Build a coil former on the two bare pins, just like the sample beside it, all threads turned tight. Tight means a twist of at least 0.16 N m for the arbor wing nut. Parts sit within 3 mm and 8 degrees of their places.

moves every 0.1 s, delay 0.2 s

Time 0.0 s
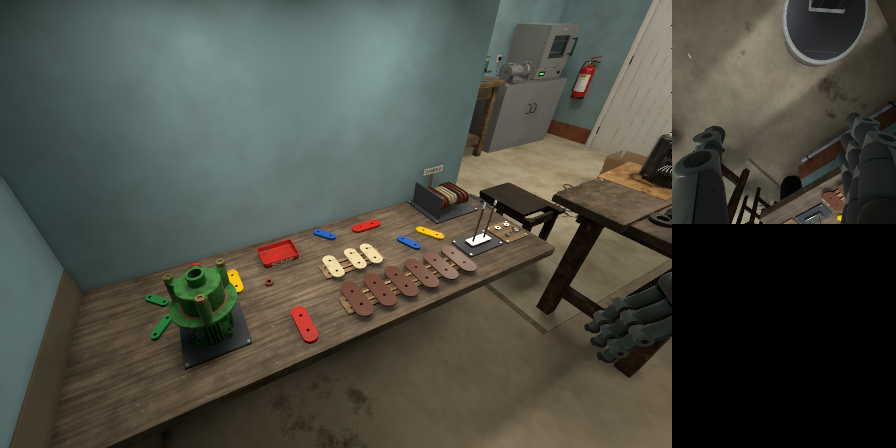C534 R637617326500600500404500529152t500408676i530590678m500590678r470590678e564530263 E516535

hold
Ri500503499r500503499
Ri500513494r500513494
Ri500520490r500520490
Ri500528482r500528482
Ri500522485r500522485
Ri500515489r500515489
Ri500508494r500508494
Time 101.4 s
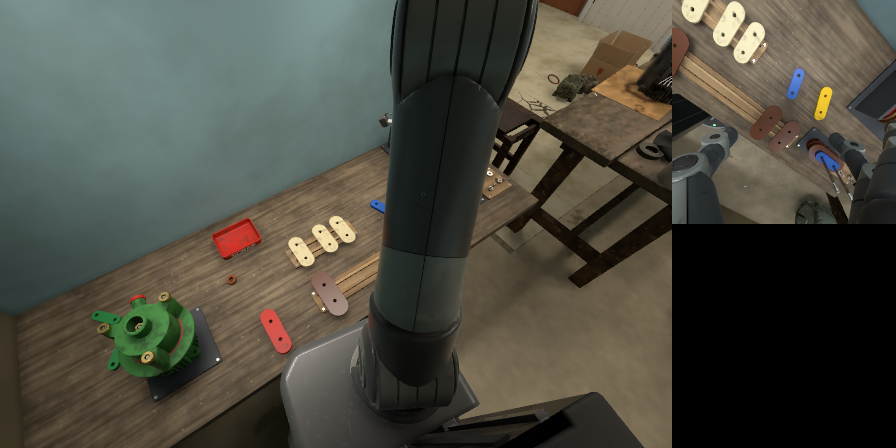C555 R551650401501600501535499594124t500425676i530625657m500572678r470624657e524531320 E477555

R444517478499481500500
R446525479499481500500
R449531481500483501500
R452536481500484501500
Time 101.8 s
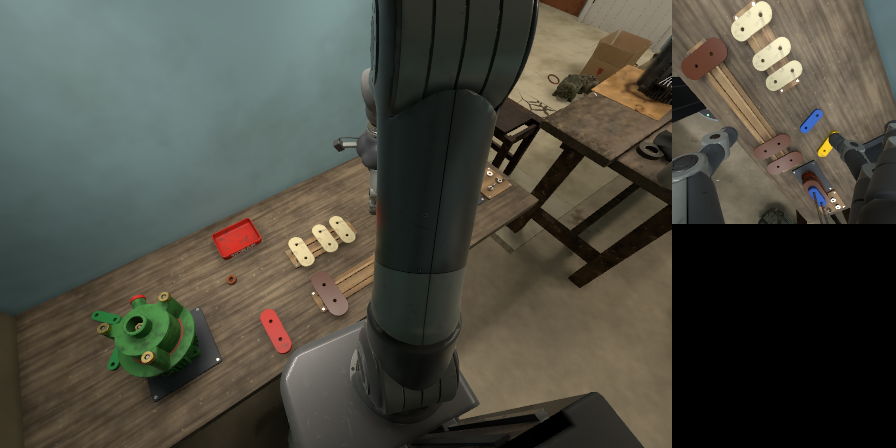C555 R522656390501600501501499600124t500425676i530625657m500572678r470624657e519527312 E477555

R453538481500484501500
R452538482500484501500
R453537482500484500500
R457534482500485500500
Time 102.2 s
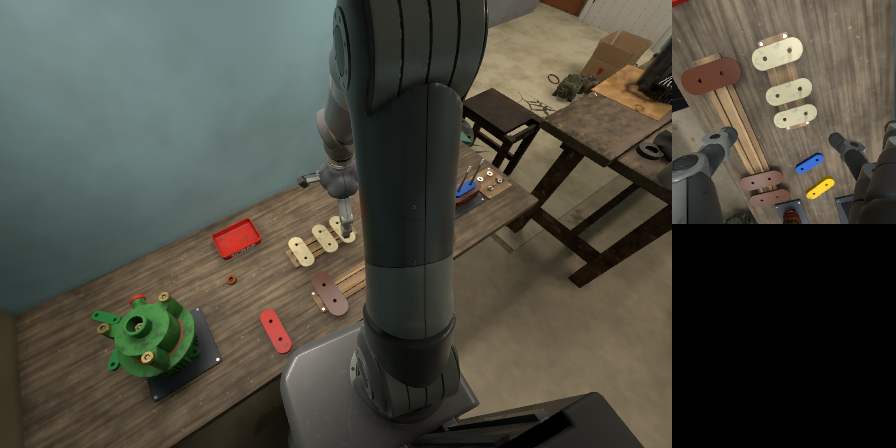C555 R500672382500600501475499597124t500425676i530625657m500572678r470624657e513529316 E477555

R461531484501486501500
R468526487501489501500
R474521490500491501500
R481515493500494501500
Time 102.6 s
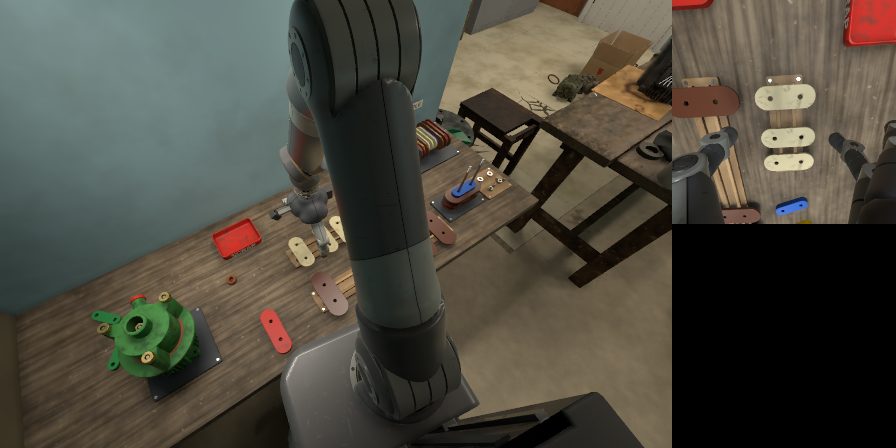C555 R481687375500600501454499589124t500425676i530625657m500572678r470624657e503535323 E477555

R488510495500496501500
R494504497
hold
hold
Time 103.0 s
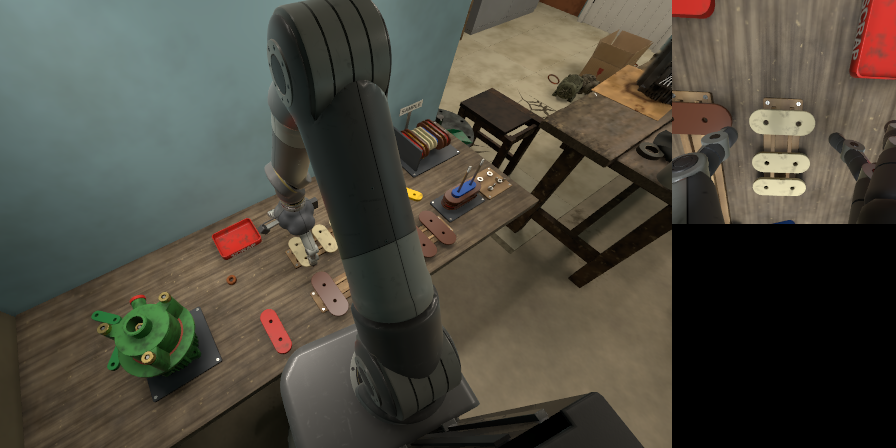C555 R473693372500600501446499584124t500425676i530625657m500572678r470624657e497539327 E477555

hold
hold
R500509500t500501500
R500517500
